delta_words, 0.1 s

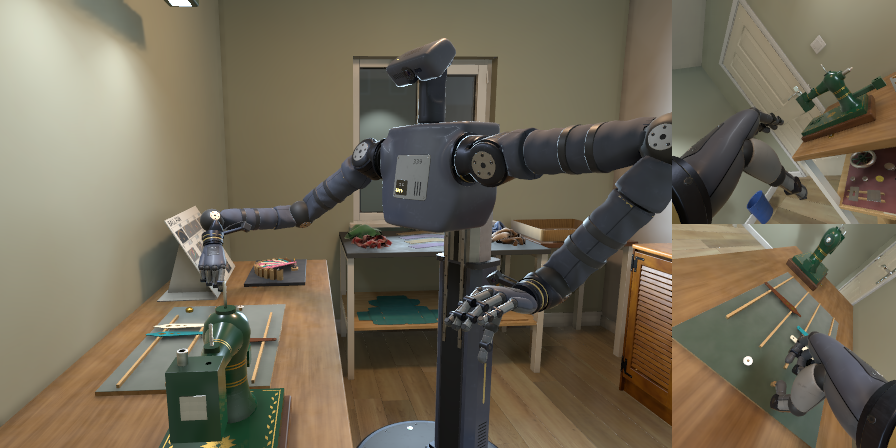R -342 387 1218, 3 100 1, 22 1 -98, 17, tips 17 24 106, 17 70 108, 6 44 74, -10 40 66, -22 39 59. L 222 307 685, -60 70 -39, 58 72 39, 96, tips 15 12 123, 21 -106 124, 4 -106 125, -13 -107 122, -28 -104 102. Base. Camera 459, 0 16 99, 100 1 0

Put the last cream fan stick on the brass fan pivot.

R left 17 near 53 cw 3 tipleft 1 open 1t500499500i500500500m500500500r500500500l500500500 L right 0 B500500500
